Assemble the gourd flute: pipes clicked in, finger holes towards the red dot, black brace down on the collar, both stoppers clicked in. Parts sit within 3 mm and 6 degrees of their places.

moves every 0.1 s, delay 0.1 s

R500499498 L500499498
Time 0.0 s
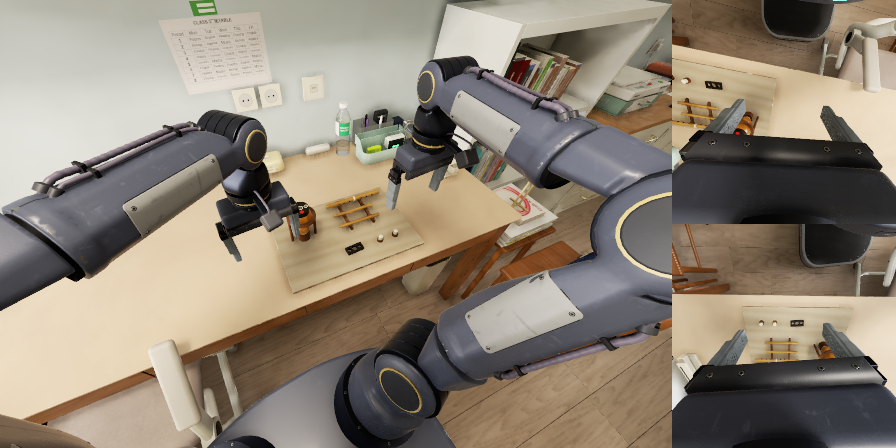C550 R542600352500600500413500451110e567540278 L466607324500600500413500451110e436538252

B500498500
B501491499
R500499499 L500500499 B503482498
B504473496
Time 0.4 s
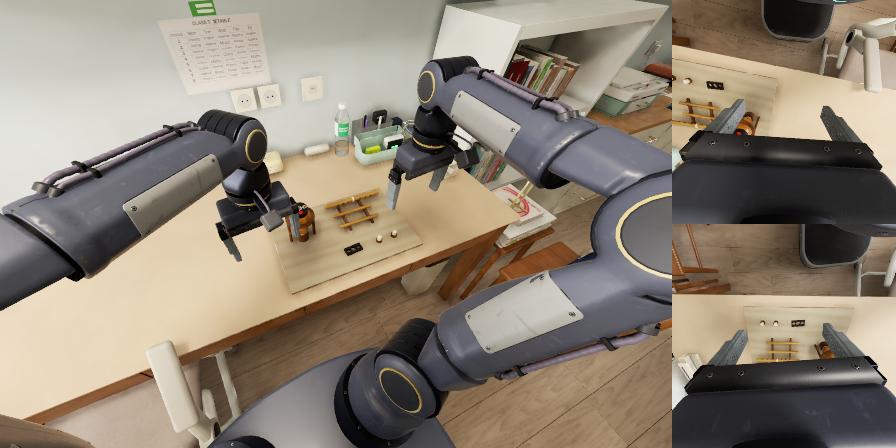C550 R542599352500600500413500451110e566540277 L466607324500600500413500451110e436538251

B505465495
B506457494
B508450494
B508445493
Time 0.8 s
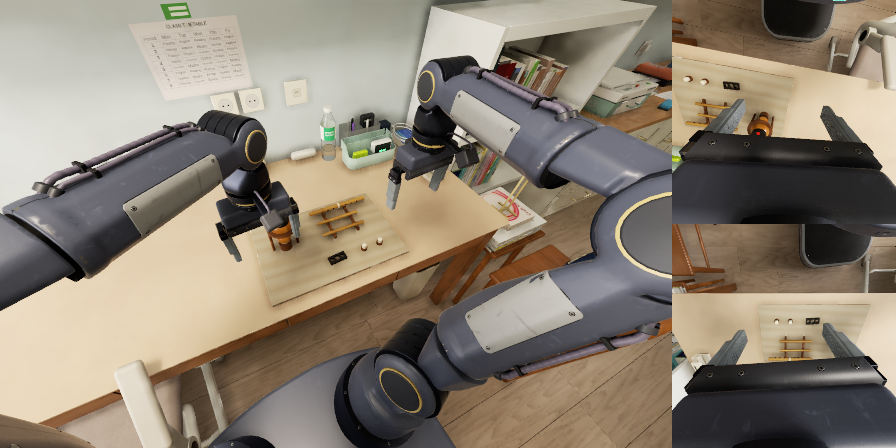C550 R542599352500600500413500451110e567540278 L466607324500600500413500451110e437538252

B509440492
B509435491
B510433491
B510431491
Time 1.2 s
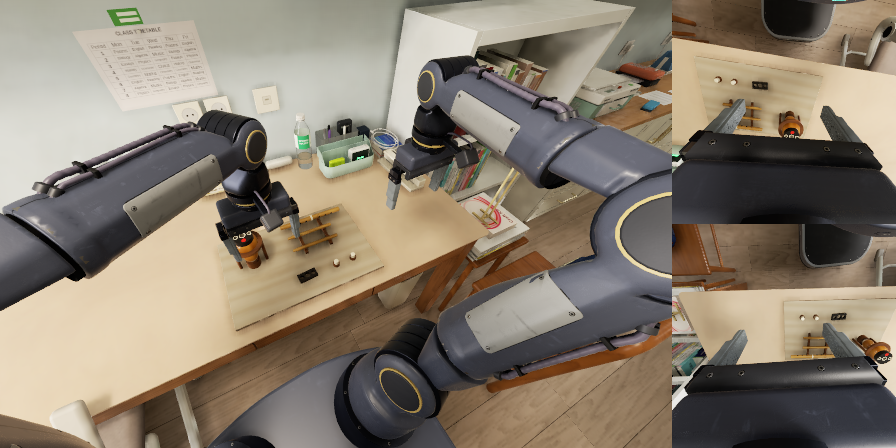C550 R542599352500600500413500451110e567540278 L466607324500600500413500451110e436538252

B510430491
B510430491
B510433491
B509437492
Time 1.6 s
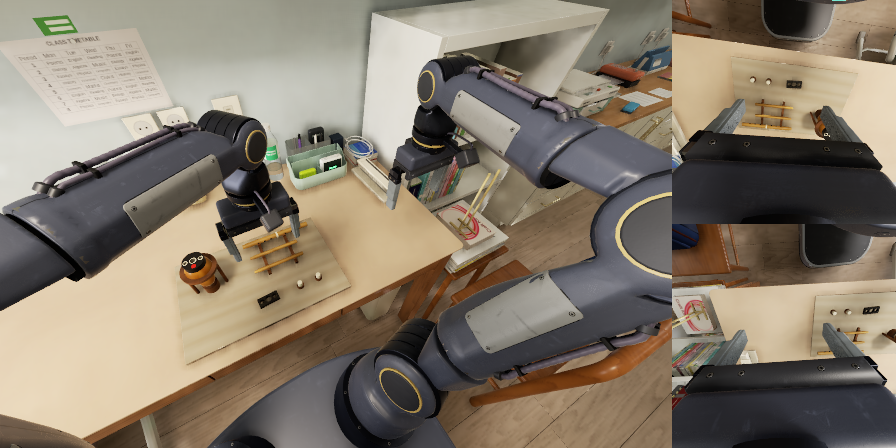C550 R542600352500600500413500451110e564540275 L466607324500600500413500451110e433538249

B508441492
B508445493
B507453494
B506458494
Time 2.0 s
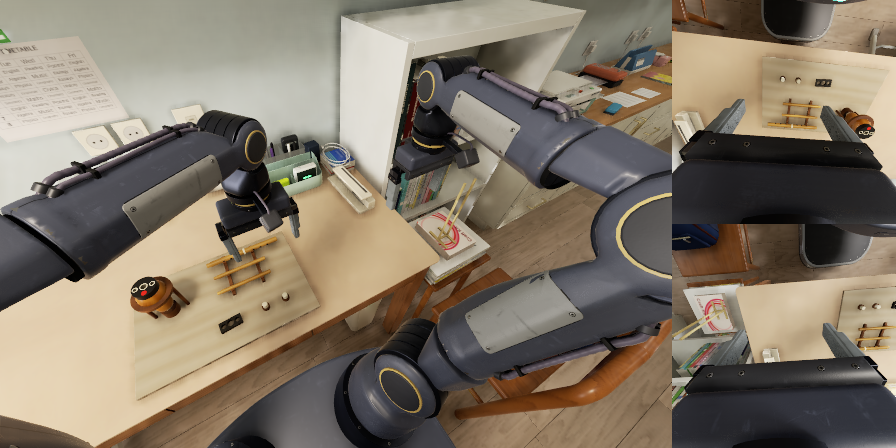C550 R542599352500600500413500451110e567540277 L466607324500600500413500451110e436538252

B505466495
B504475497
B503484498
B501493499
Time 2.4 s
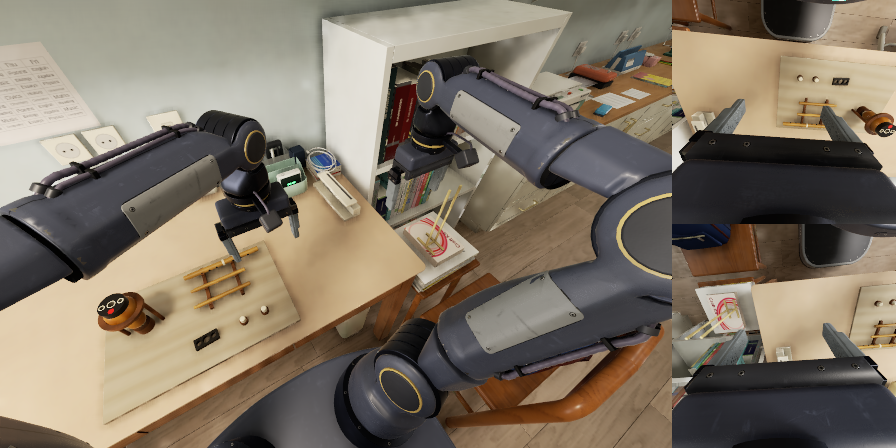C550 R542599352500600500413500451110e566540277 L465607323500600500413500451110e435538251

hold
hold
hold
hold
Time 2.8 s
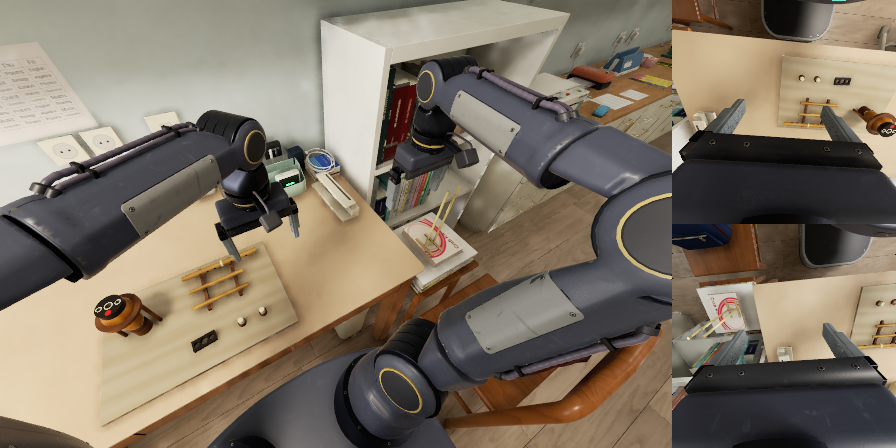C550 R542599352500600500413500451110e567540278 L466607324500600500413500451110e436538252

L496503500499503500497
L491507500497506501492
L487512501495509501500
L483516502494512502485
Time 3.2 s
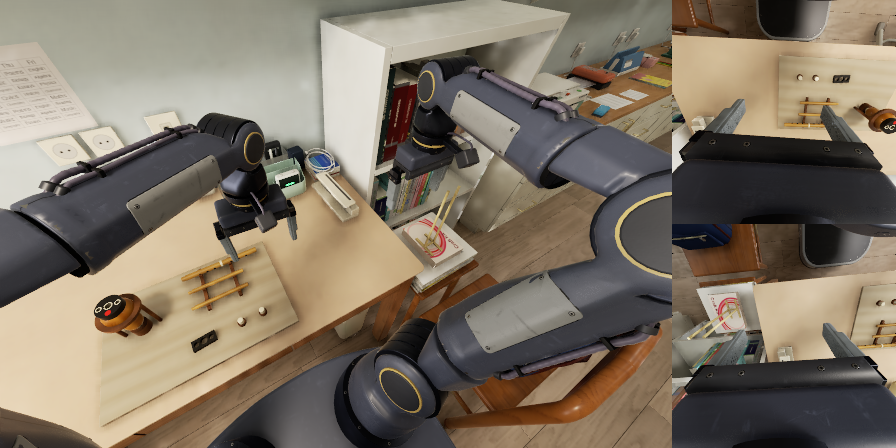C550 R542599352500600500413500451110e567540278 L463610324499600495409497458102e436540255

L480519503493514502500
L478521503492516502493
L478521503492516503500
L478521504492516503493
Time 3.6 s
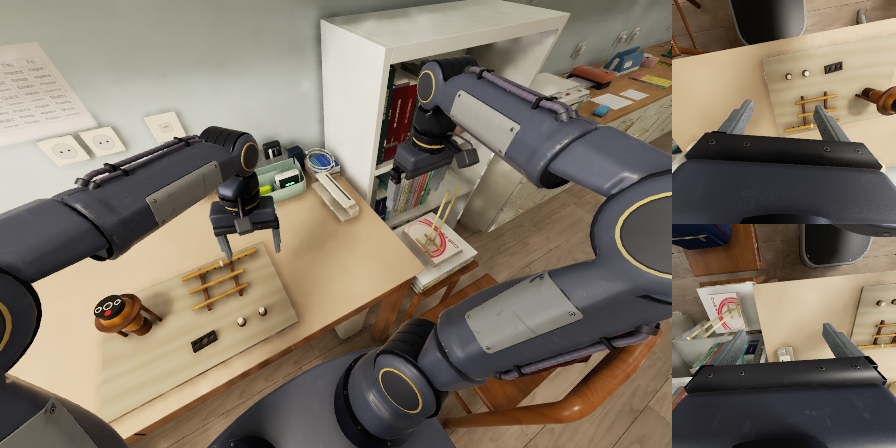C550 R542599352500600500413500451110e567540278 L454619326493599485402490480088e434544263

L478521504492516502500
L477521504492516502493
L477521504492516503500
L478521504492515503494
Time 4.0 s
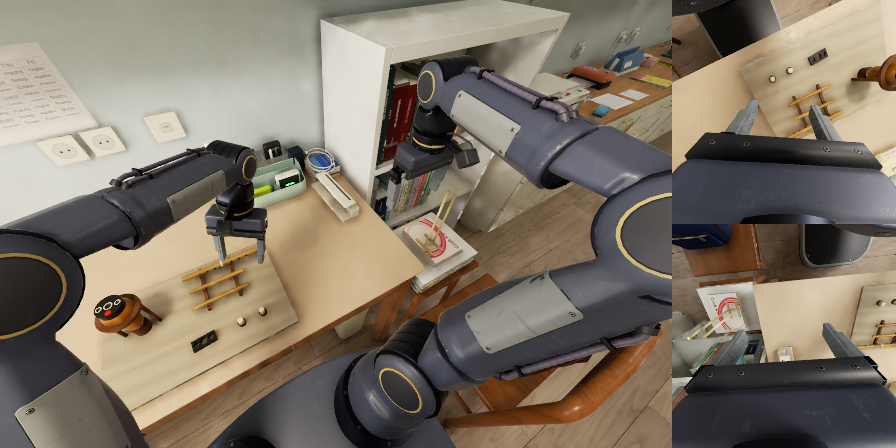C550 R542599352500600500413500451110e567540277 L444629328485596475401486506074e432549271

L477521504492516503500
L476521504492516502493
L477520504492516502500
L477520505492516503493
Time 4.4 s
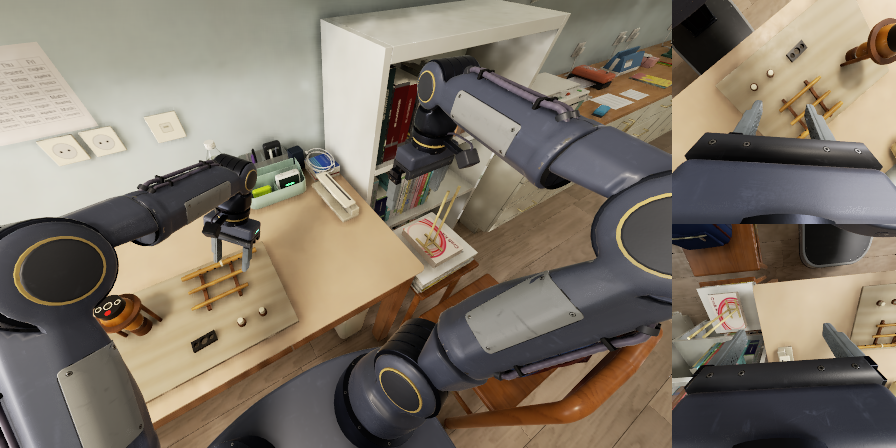C550 R542599352500600500413500451110e567540277 L434638331475591468406485531061e431556279

L478520505492516503500
L477521505492516503493
L476521505492516502500
L477521505493516502494
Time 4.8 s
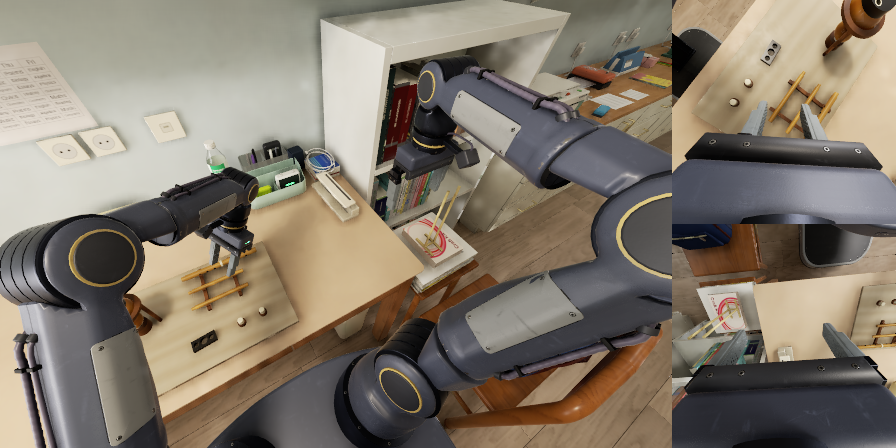C550 R542599352500600500413500451110e567540277 L423649334462585463419488557041e430563286

L477521506493516503500
L476521506492516503495
L477521506492516502500
L478523505492516502500
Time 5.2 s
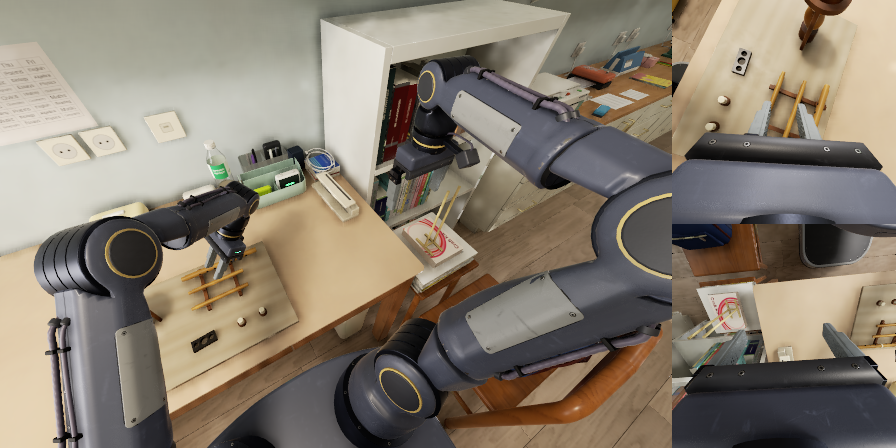C550 R542599352500600500413500451110e567540277 L414657336452580464433493574036e430570291

L480523505493514502500
L483521505494512502500
L487516504496510502500
L491511501497506501500
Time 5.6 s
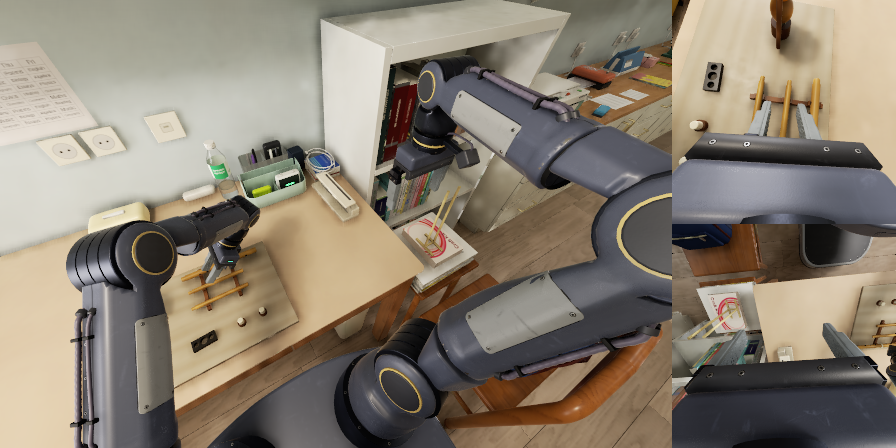C550 R542599352500600500413500451110e567540277 L407666339443575466448499585036e430577295

L495505500499503500500
hold
hold
hold
hold
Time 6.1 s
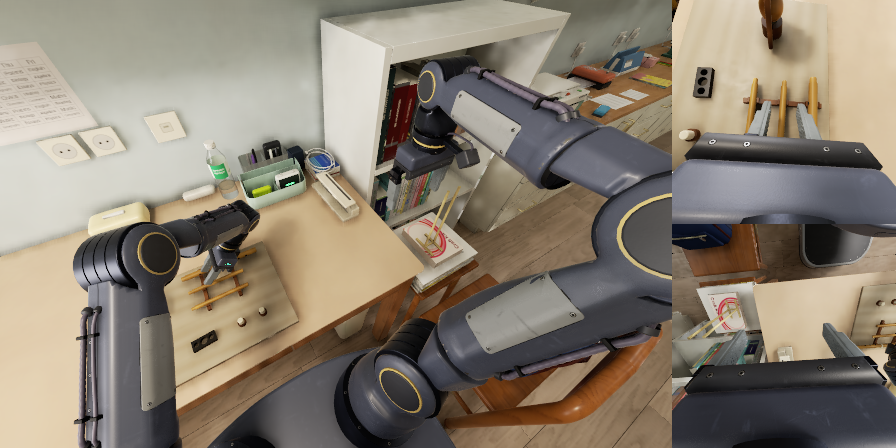C550 R542599352500600500413500451110e567540277 L406668339442574467450500587036e429578296

hold
hold
L499499498
hold
L500499498
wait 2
L500506499
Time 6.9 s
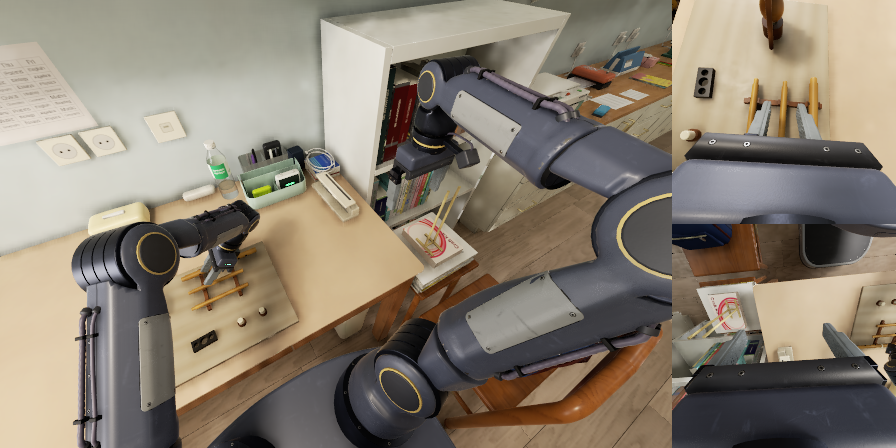C550 R542599352500600500413500451110e567540277 L406667339442574467450500587036e429578295

L500514499
L500520499
L500521499
L500517498
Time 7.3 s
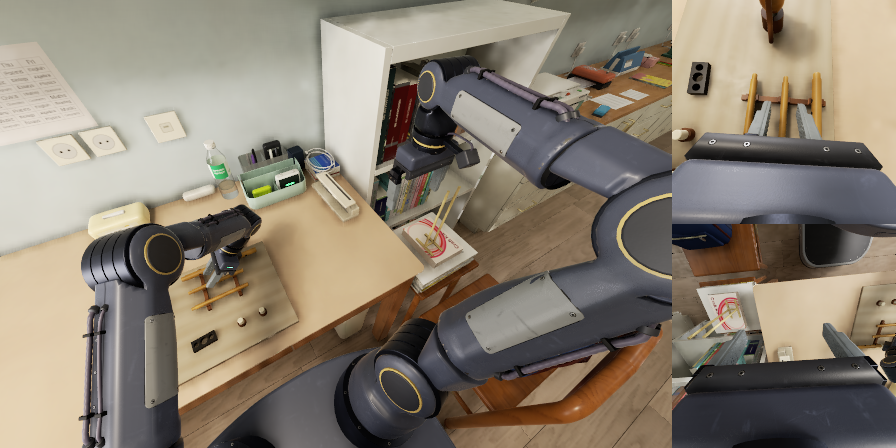C550 R542599352500600500413500451110e567540277 L406675339442574467450500587036e430582298

L500511499
L500506499
L499501499
L499499499
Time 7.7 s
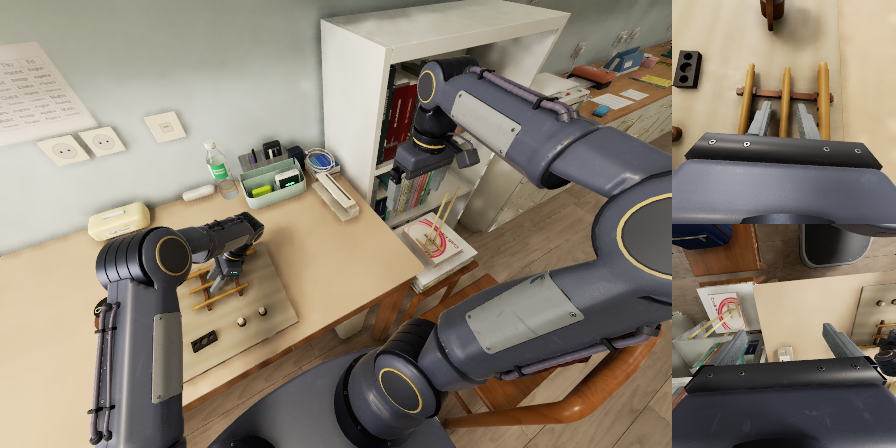C550 R542599352500600500413500451110e567540277 L406679339442574467450500587036e430584299

L499499499500500501464
hold
hold
hold
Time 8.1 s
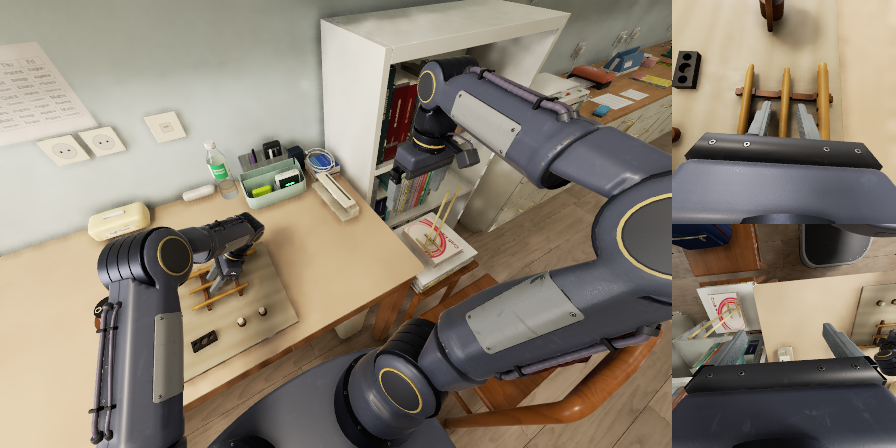C550 R542599352500600500413500451110e567540277 L406678339441574467450500587027e430584299

hold
hold
hold
hold
L500490499501500499500
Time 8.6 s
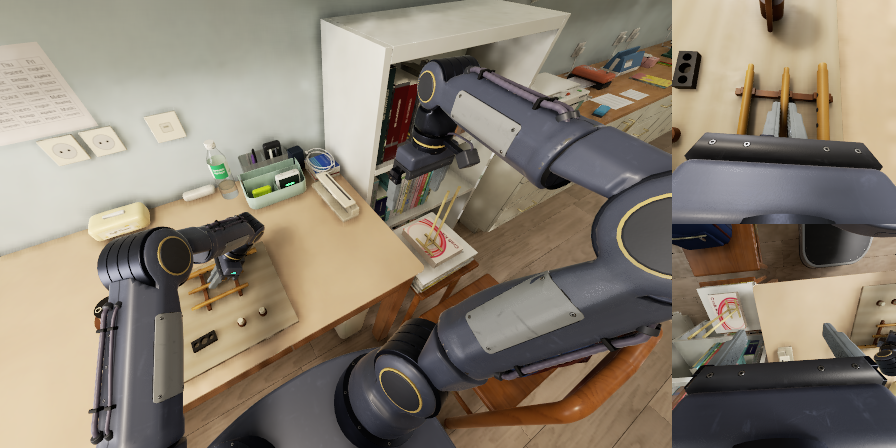C550 R542599352500600500413500451110e567540277 L406678339441574467450500587010e430584299

L500480499501500498500
L498468497503500495500
L495461494504500492500
L491461491506500488500
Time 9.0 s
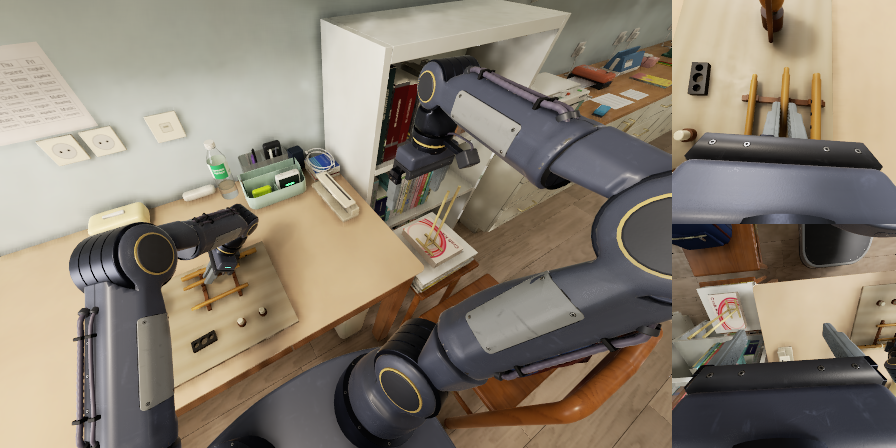C550 R542599352500600500413500451110e567540277 L405666338447579470451500587010e426574292

L487466488508500485500
L485469486509500484500
L484470486509500484500
L485471487509500484500
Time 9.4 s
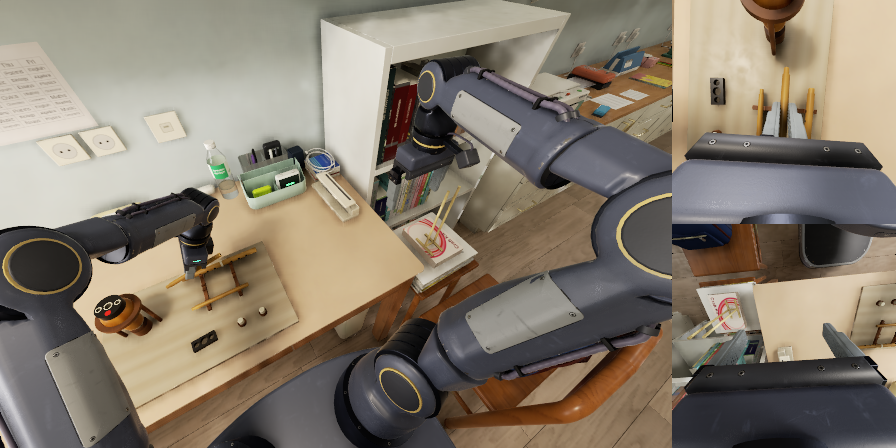C550 R542599352500600500413500451110e567540277 L398651332469594483451500587010e413560275

L486471487509500483500
L486471487509500483500
L485471487510499483500
L486474487510499483500
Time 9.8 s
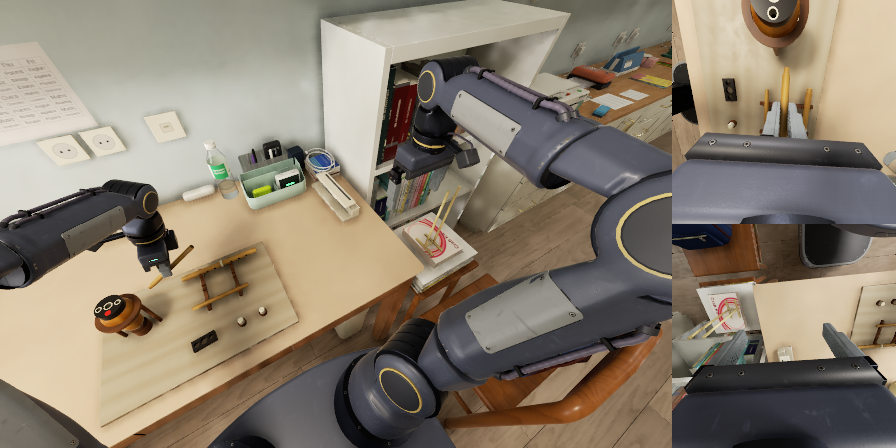C550 R542599352500600500413500451110e567540277 L392639327494600497450499587010e404553258

L487477487509500484500
L487480487509500484500
L486483487509500484500
L486486487509500484500
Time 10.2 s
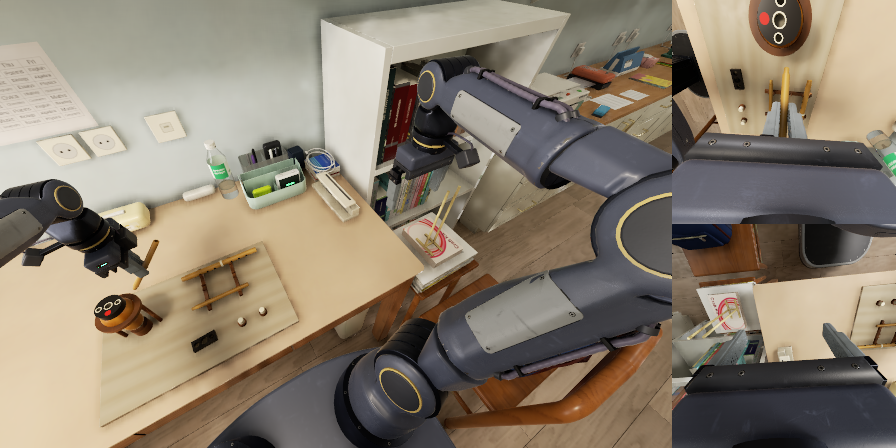C550 R542599352500600500413500451110e567540278 L387631322515598509450499587010e398551244

L487488487509500483500
L487489488509500483500
L487489488509501483500
L487489487510501484500
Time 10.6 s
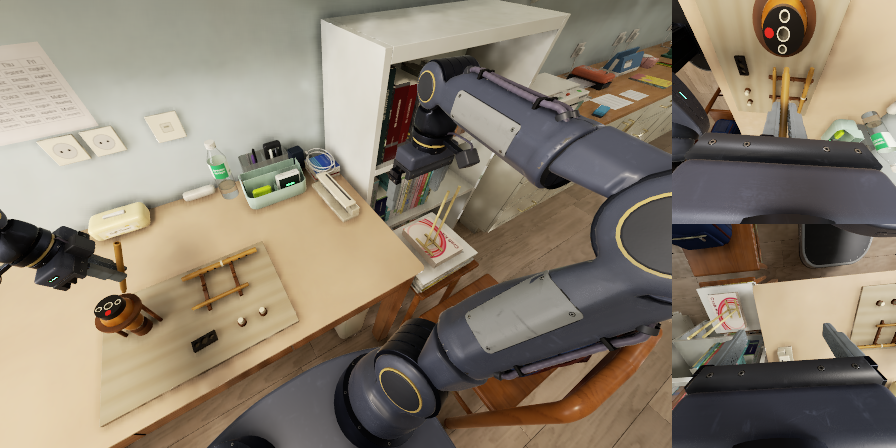C550 R542599352500600500413500451110e567540278 L381626317539589522451500587010e392554236

L488490487509500484500
L488490487509500484500
L488493489508500485500
L490502491506500488500e483517492
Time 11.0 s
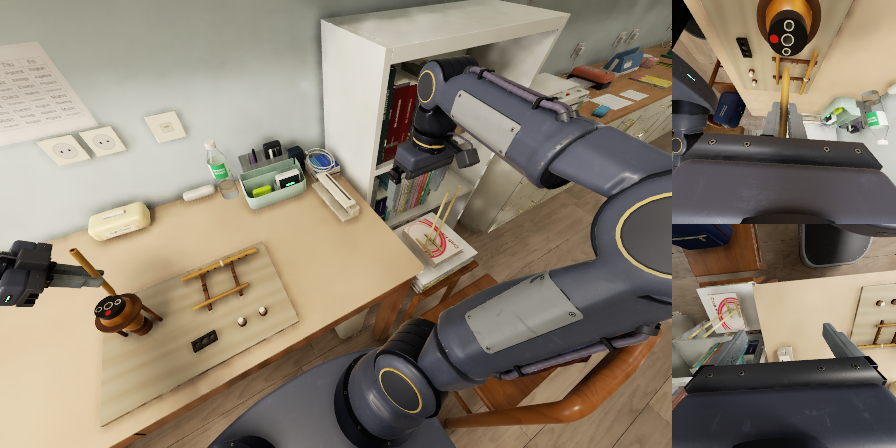C550 R542599352500600500413500451110e567540278 L376622312558574534451499587010e386559231

L492510493505500491500
L495512495503500495500
L498509497501500498500
hold
